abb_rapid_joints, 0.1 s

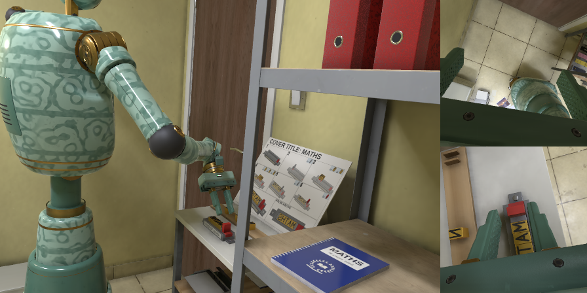R joints 15 47 -38 97 68 -138 4, 324 -460 84, -14 -64 -76, -98 21 0, 32. L joints 33 119 -18 134 -94 73 12, 332 390 466, 43 -3 -90, -3 -100 2, 110. Torso joints 508. Base. Camera -382 -1201 481, 66 73 -19, 75 -66 7
T_ROB_R: MoveAbsJ [14.6,46.8,-38.5,97.4,68.2,-138.3,4.3], vmax, fine, tool0;
T_ROB_R: g_MoveTo 32.1;
T_ROB_L: MoveAbsJ [32.9,118.7,-17.9,133.6,-93.7,72.8,11.7], vmax, fine, tool0;
T_ROB_L: g_MoveTo 110.0;
Set_torso [508.3];
Set_base [0.0,0.0,0.0];

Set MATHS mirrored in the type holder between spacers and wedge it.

T_ROB_R: MoveAbsJ [16.7,43.9,-37.5,102.2,82.2,-157.1,18.9], vmax, fine, tool0;
T_ROB_R: g_MoveTo 72.1;
T_ROB_L: MoveAbsJ [32.9,118.7,-17.8,133.6,-93.7,72.8,11.7], vmax, fine, tool0;
Set_base [0.1,0.0,0.0];
